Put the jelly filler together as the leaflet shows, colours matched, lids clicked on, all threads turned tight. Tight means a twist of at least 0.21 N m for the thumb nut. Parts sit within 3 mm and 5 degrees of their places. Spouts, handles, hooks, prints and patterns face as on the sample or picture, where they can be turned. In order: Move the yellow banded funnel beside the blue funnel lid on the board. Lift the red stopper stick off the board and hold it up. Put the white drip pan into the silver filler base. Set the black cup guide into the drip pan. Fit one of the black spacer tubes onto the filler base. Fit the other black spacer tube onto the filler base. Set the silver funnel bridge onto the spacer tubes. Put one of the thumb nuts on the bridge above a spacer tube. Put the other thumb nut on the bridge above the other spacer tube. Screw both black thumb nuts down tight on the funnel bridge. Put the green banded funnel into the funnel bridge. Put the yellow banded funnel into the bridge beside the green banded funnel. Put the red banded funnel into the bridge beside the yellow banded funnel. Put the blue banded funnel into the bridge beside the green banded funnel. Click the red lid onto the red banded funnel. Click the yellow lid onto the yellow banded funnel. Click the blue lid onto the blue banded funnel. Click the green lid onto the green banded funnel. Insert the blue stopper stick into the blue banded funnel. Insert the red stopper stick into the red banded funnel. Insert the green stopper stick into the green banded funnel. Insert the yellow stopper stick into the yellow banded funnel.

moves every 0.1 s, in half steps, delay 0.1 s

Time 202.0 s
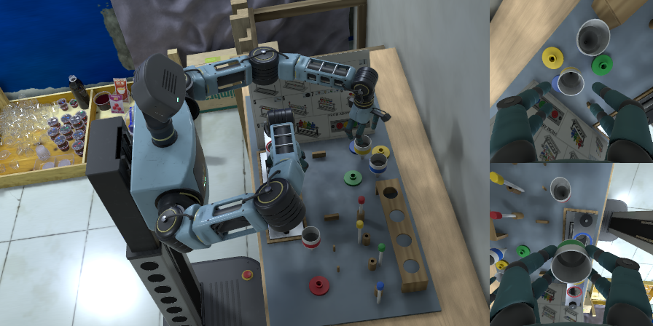C553 R482843502500600499401500485038t519473630i519527631m481527631r481474630e481772430 L545872551499600501436500423058t518537631i519463631m481463631r481537631e472811573

R461526572 L500514500
R475540540 L498506498
R489540515502504500500
R494530504
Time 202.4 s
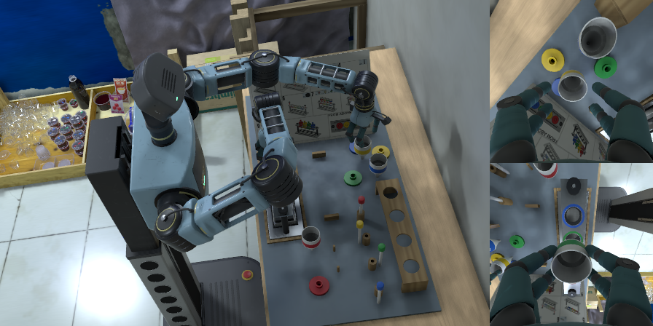C553 R476847514500600500400500492038t519473630i519527631m481527631r481474630e481774440 L546874551500600500435500424058t518537631i519463631m481463631r481537631e472812572

R496518500
R496508500
hold
hold
